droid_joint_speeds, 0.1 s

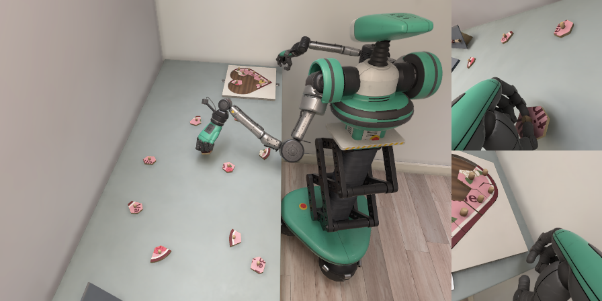R joints 86 -11 -86 48 53 -55 38, 611 196 868, 4 1 -100, 88 48 3, 10, tips 18 29 106, 18 65 108, 7 44 74, -10 40 66, -21 40 59. L joints -29 21 80 113 10 -104 64, 14 696 868, 1 1 -100, 63 -77 0, 1, tips 17 -34 107, 19 -57 108, 6 -44 67, -10 -41 60, -21 -40 54. Torso joints 225. Base. Camera -1077 765 1942, 70 -10 -70, -14 -99 0

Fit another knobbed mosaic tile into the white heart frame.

[0.00, 0.00, 0.00, -0.01, 0.00, 0.00, 0.00, 0.89, 0.000, 0.000, 0.000, 0.000, 0.000, 0.000, 0.000, 0.000, 0.000, 0.000, 0.000, 0.000, 0.000, 0.000, 0.000, -0.02, -0.09, -0.40, 0.56, 0.26, 0.17, -0.33, 1.00, 0.000, 0.000, 0.000, 0.000, 0.000, 0.000, 0.000, -0.010, -0.006, 0.001, -0.012, -0.010, -0.006, 0.000, -0.011, -0.001, 0.000, 0.000, 0.00]
